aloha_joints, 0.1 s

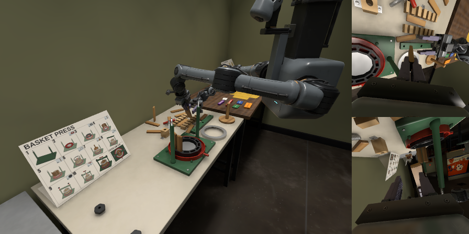R joints 50 76 -81 107 2 29 66, 510 -228 162, 46 86 -20, -88 48 6, 46. L joints 101 -2 -102 58 -63 41 -52, 533 -134 229, -23 -48 -85, -47 -71 53, 11. Torso joints 348. Base. Camera 516 904 664, 7 -90 -44, -100 -7 -2
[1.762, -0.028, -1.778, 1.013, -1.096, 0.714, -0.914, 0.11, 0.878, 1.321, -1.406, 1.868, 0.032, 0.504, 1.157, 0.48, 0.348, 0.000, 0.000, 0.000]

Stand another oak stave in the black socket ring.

[1.812, -0.032, -1.867, 1.018, -1.090, 0.743, -1.059, 0.00, 0.936, 1.272, -1.383, 1.852, -0.111, 0.358, 1.234, 0.48, 0.348, 0.000, 0.000, 0.000]
